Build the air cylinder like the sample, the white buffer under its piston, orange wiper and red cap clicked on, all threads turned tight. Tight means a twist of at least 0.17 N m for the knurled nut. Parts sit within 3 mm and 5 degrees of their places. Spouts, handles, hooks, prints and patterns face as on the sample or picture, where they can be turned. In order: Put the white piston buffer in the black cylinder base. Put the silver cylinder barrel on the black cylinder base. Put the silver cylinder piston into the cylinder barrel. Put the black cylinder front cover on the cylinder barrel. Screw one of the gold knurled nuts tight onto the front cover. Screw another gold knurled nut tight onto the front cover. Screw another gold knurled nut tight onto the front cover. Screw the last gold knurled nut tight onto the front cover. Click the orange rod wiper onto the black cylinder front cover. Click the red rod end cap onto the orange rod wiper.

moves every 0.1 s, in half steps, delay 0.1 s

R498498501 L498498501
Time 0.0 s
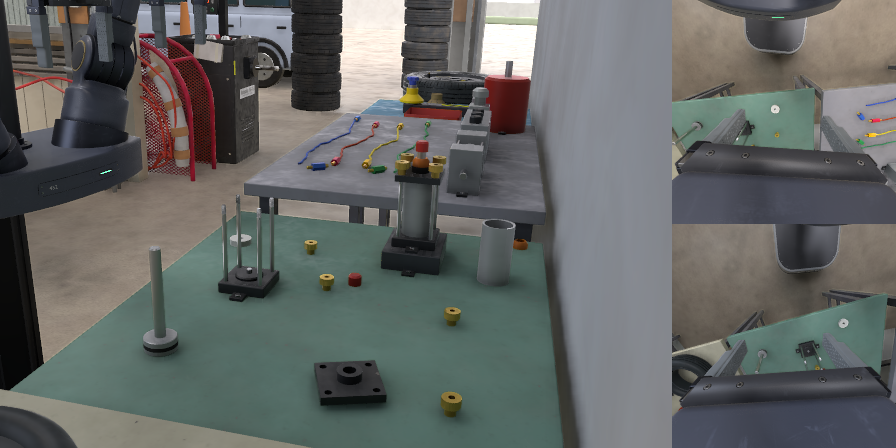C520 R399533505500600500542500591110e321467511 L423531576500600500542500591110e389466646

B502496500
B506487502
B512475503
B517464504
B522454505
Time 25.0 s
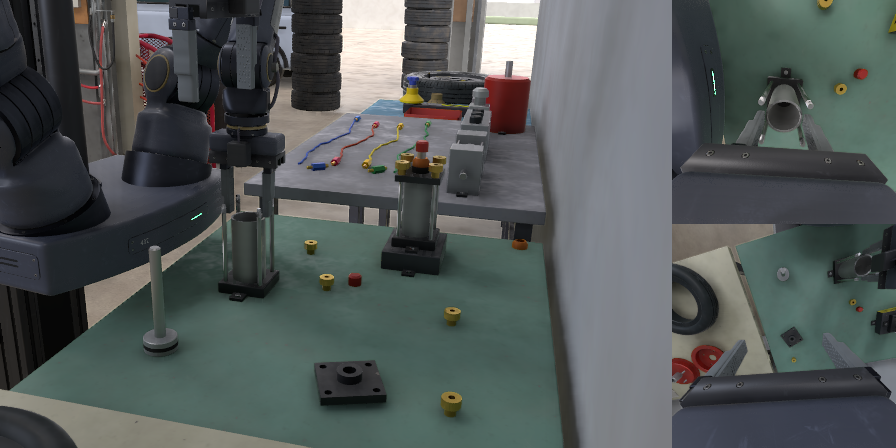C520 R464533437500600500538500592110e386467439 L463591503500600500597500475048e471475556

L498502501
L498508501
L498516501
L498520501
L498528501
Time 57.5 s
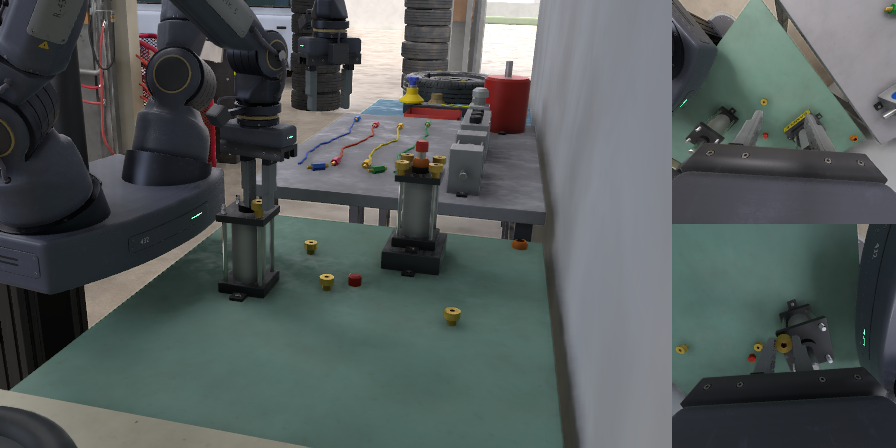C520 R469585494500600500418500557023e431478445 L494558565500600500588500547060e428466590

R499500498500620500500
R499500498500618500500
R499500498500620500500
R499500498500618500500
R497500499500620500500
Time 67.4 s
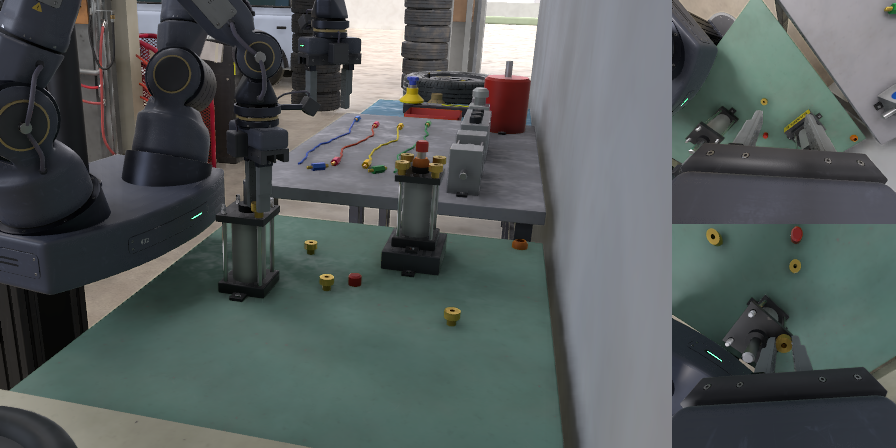C520 R468586494500600500555500416021e417468483 L494558565500600500588500547060e428466590

R498498501500498500508
hold
hold
R496500497500478500500
R496500497500442500500
R499500498500410500500
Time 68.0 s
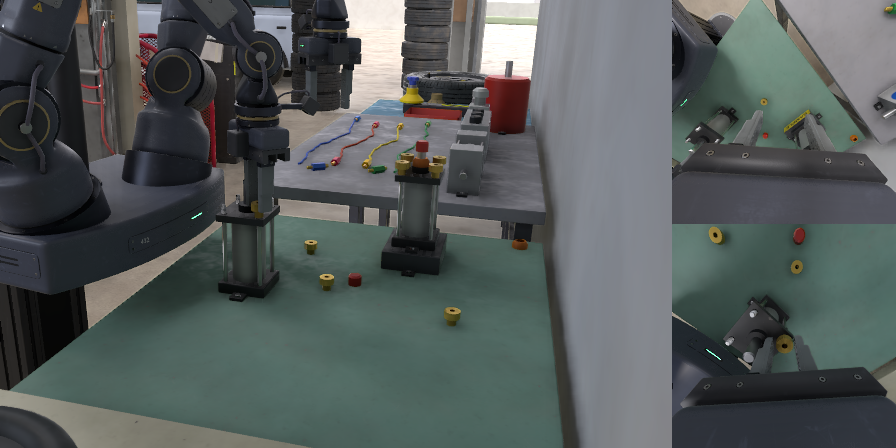C520 R469585494500600500561500420029e418468482 L494558565500600500588500547060e428466590

R499498498500392500500
R497498499500382500500
R497498499500382500500
R497498499501380502500
R497498499501380502500
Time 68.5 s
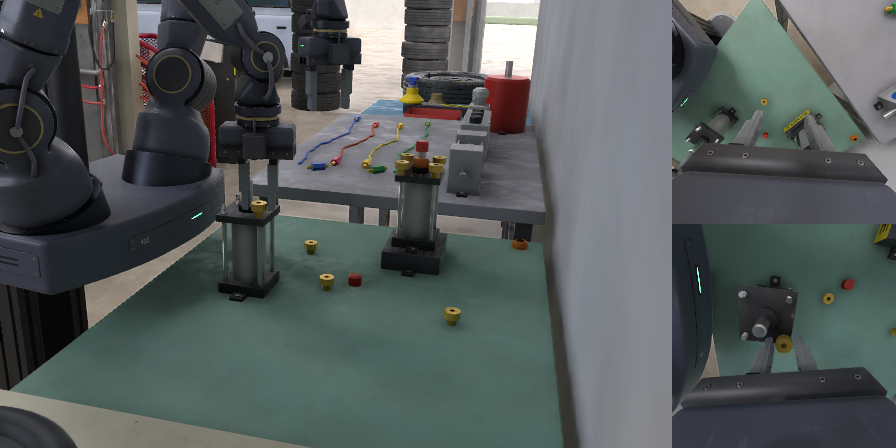C520 R469585494500600500598500519029e422469469 L494558565500600500588500547060e428466590

R497500499502382499500
R497500499502382499500
R497498499500384500500
R497498499500382500500
R497498499500382500500
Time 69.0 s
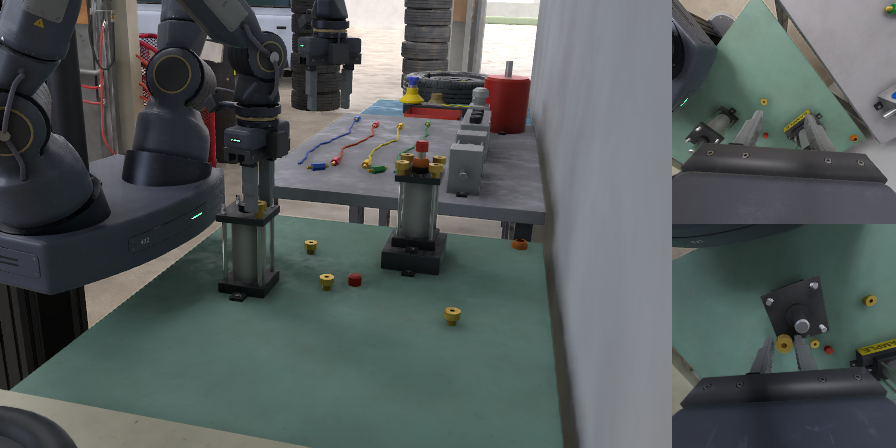C520 R469585494500600500527500596029e425472459 L494558565500600500588500547060e428466590

R497500499500380500500
R497500499500378500500
R497498499500380500500
R497498499500380500500
R497500499500382500500
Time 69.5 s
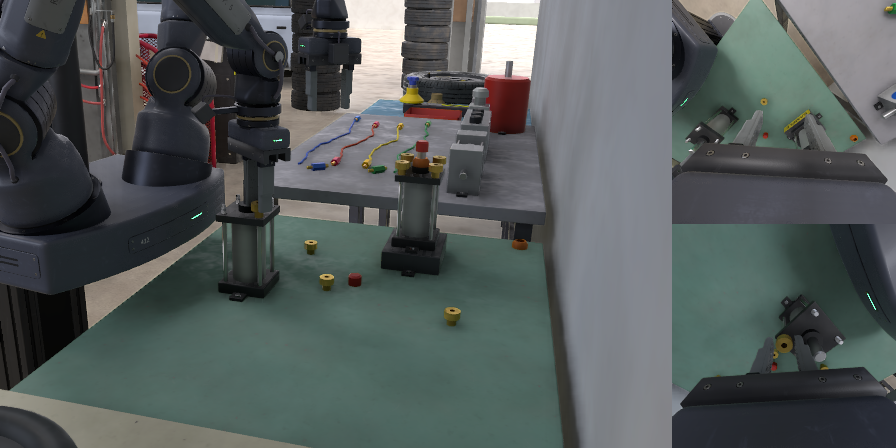C520 R469585494500600500432500573029e428475451 L494558565500600500588500547060e428466590

R498500501500382500500
R497498499500378500500
R497498499500382500500
R497500499500380500500
R498500501500382500500e519530464
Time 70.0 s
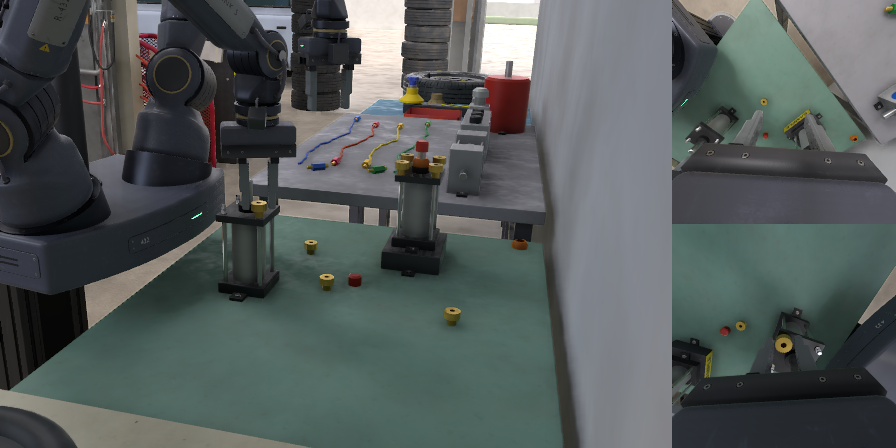C520 R468585494500600500408500461029e433481441 L494558565500600500588500547060e427466590

R498498501502380499500
R499498498502382499500
R497500499500382500500
R497500499500378500500
R498498501500380500500
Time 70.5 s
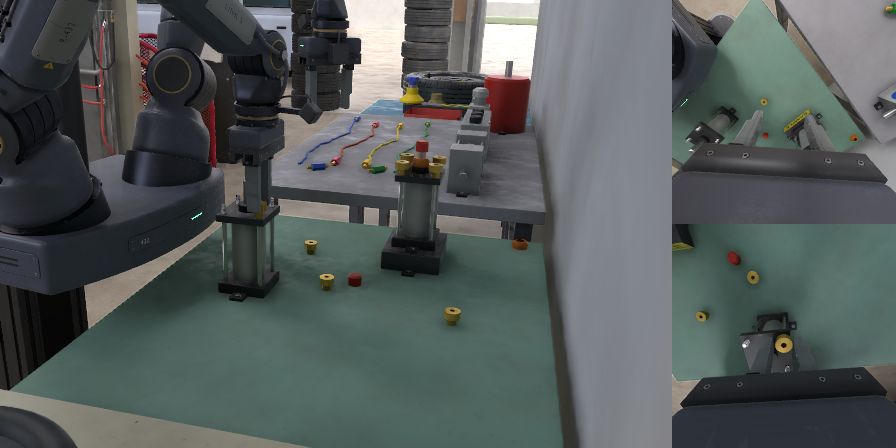C520 R468585494500600500485500401029e437488434 L494558565500600500588500547060e427466590

R497498499500386500500
R497500499500396500500
R497500499500428500471
R498500501500466500500
hold
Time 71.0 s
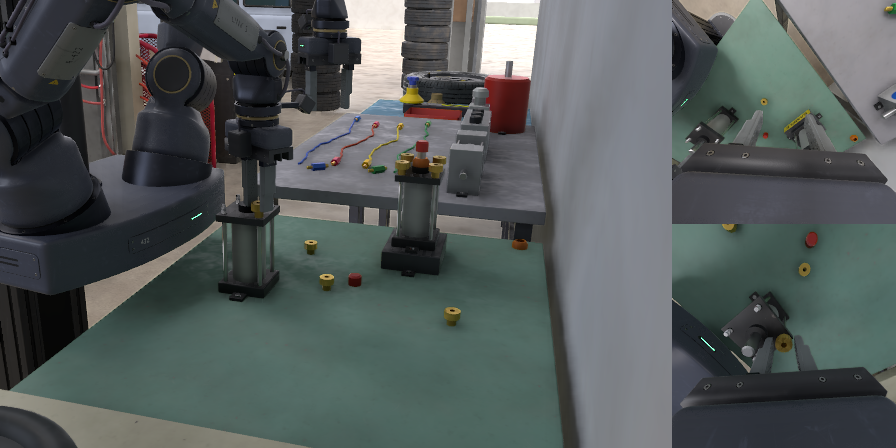C520 R468585494500600500574500433029e440496428 L494558565500600500588500547060e427466590

hold
hold
hold
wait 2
R497498499500528500500
R497498499500562500500e493486508
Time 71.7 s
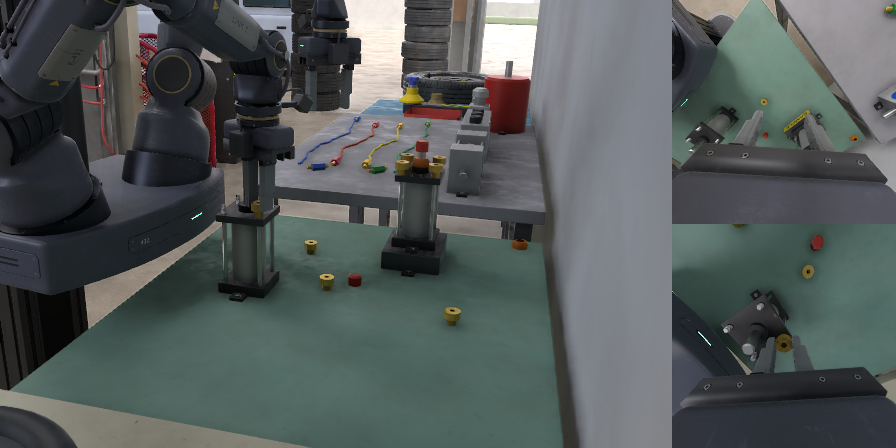C520 R469585494500600500575500434023e440496428 L494558565500600500588500547060e427466590

R497498499500590500500
R497498499500610500500
R497498499500618500500
R497498499500618500500
R497500499500618500500
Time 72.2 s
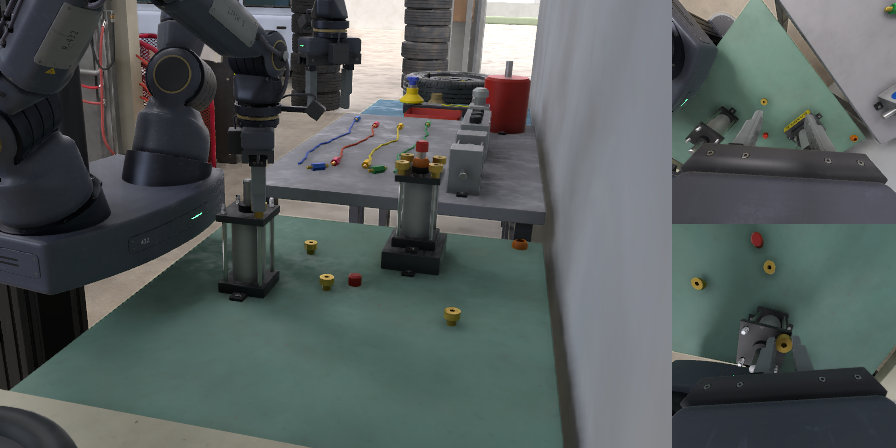C520 R469585494500600500499500400023e437489433 L494558565500600500588500547060e427466590

R497500499500620500500
R497500499500622500500e488476527
R497500499500622500500
R497500499500618500500
R497500499498620501500
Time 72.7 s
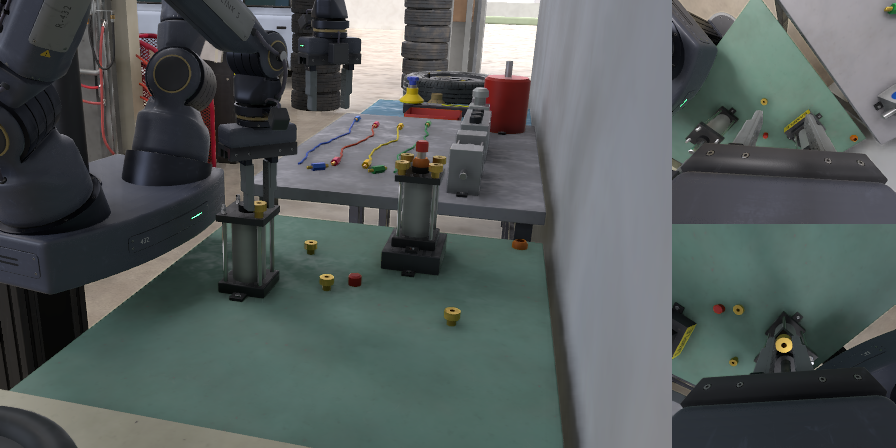C520 R469585494500600500405500468023e432480442 L494558565500600500588500547060e428466590

R497500499498620501500
R497500499500622500500
R497500499500618500500
R497500499500620500500
R497500499500620500500
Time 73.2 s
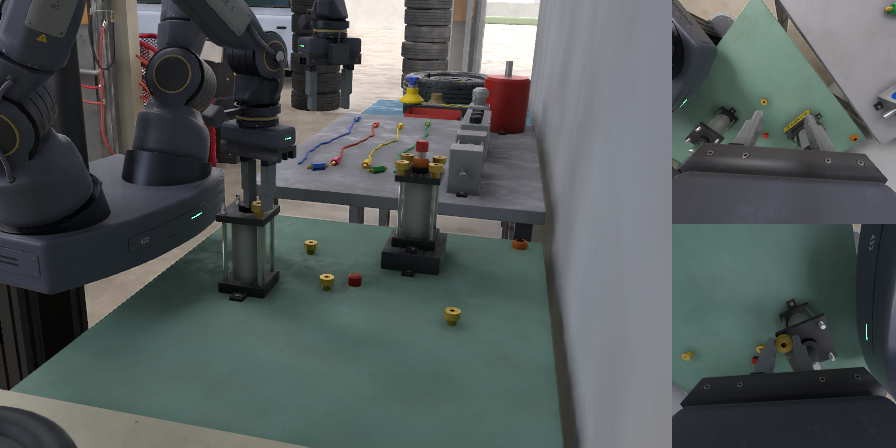C520 R469585494500600500430500571023e428474452 L494558565500600500588500547060e428466590

R497500499500620500500
R497500499500620500500
R497500499500620500500
R497500499500620500500
R497500499500618500500
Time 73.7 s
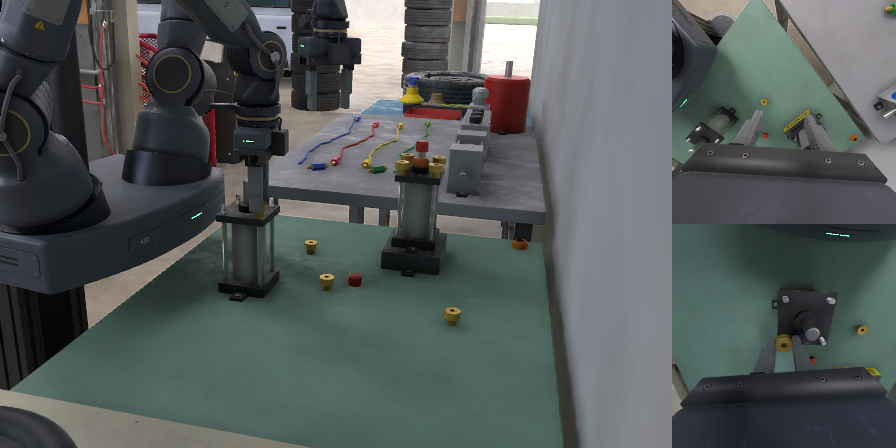C520 R468585494500600500534500594023e424470462 L494558565500600500588500547060e428466590

R497500499500620500500e490494531
R497500499500620500500
R497500499500618500500
R497500499500620500500
R497500499500618500500
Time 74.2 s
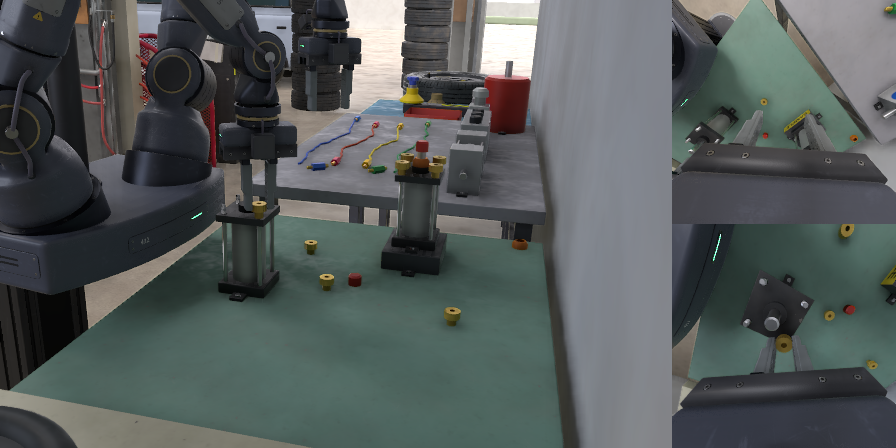C520 R469585494500600500598500521023e421469470 L494558565500600500588500547060e428466590

R497500499500618500500
R497500499500598500500
R497500499500578500500
R497500499500542500500
R497500499500516500500
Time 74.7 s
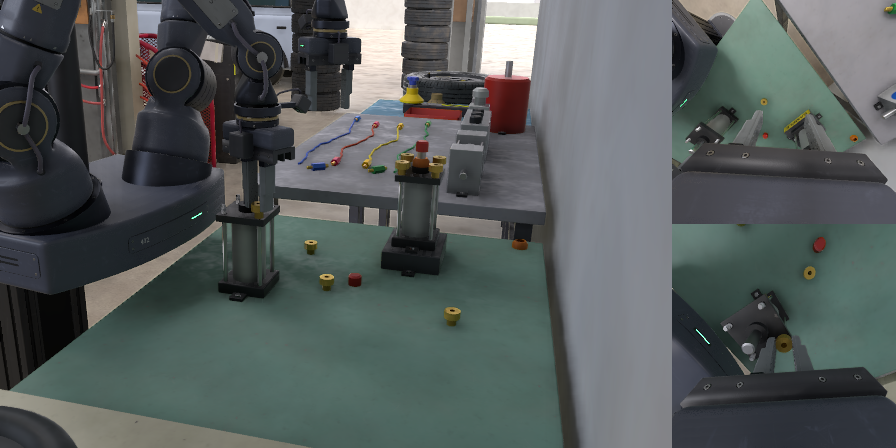C520 R469586494500600500573500432023e418468480 L494558565500600500588500547060e428466590

hold
hold
hold
R497500499500498500510
R497500499500498500507
hold
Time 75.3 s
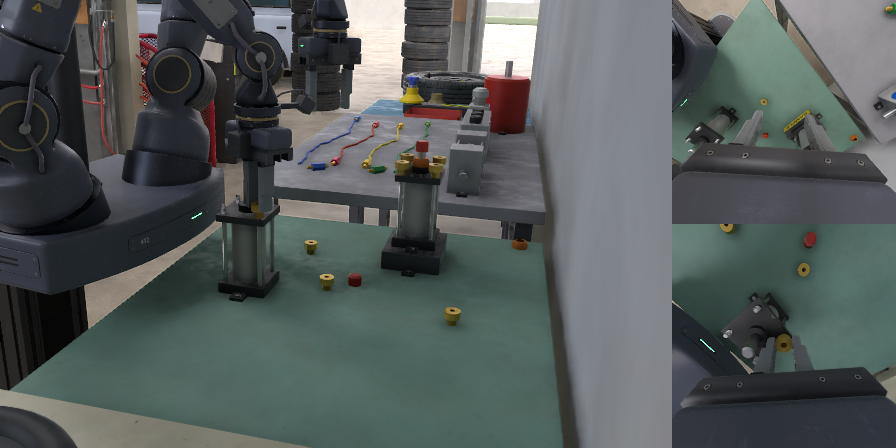C520 R469586494500600500568500427023e418468481 L494558565500600500588500547060e428466590

hold
hold
hold
R496488497 L494508494500496500500
R497468495 L493524483500488500500
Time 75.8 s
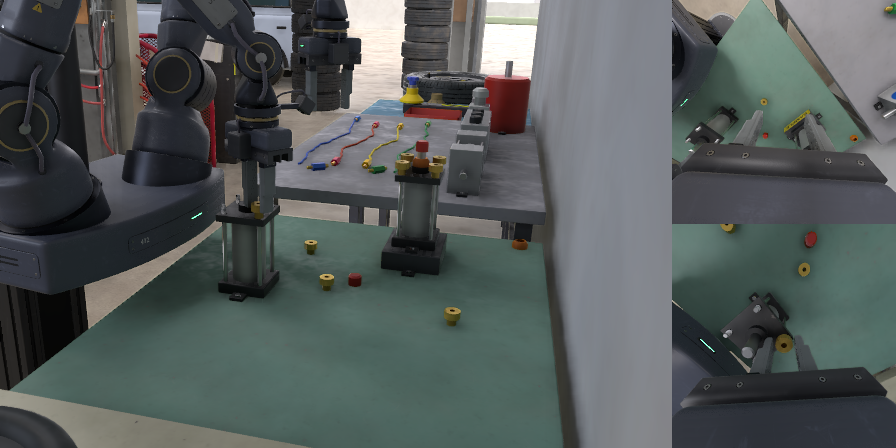C520 R468586494500600500568500427030e418468481 L494558565500600500588500548060e428466590

R489454476500492500500 L491550471500464500481
R473454448500476500500 L487578461500430500500
R462458425500462500530 L485594458500408500500
R458462413500448500500 L485596458500402500500
R457466412500440500500 L486592462499402498500e585512468
